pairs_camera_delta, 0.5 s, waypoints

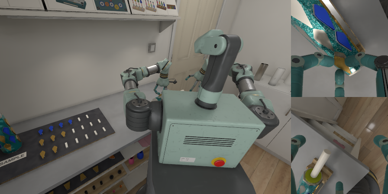R 415 -105 1173, -28 61 74, 54 74 -40, 139, tips 0 -77 147, 67 39 146, -67 38 146. L 124 -19 1043, -5 84 54, 48 49 -73, 22, tips 0 19 132, 17 -10 132, -16 -9 133. Base. Camera 659, 5 -84 -54

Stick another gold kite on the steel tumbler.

R: position x=-1 y=+1 z=+0 grip=+1 thumb thumb_x=+0 thumb_y=+0 thumb_z=+0 index index_x=+0 index_y=+0 index_z=+0 middle middle_x=+0 middle_y=+0 middle_z=+0 | L: position x=-3 y=+11 z=+6 grip=-15 thumb thumb_x=+0 thumb_y=-6 thumb_z=-4 index index_x=-2 index_y=+4 index_z=-2 middle middle_x=+1 middle_y=+3 middle_z=-1 | base forward=+0 left=+0 turn_left=+0.0
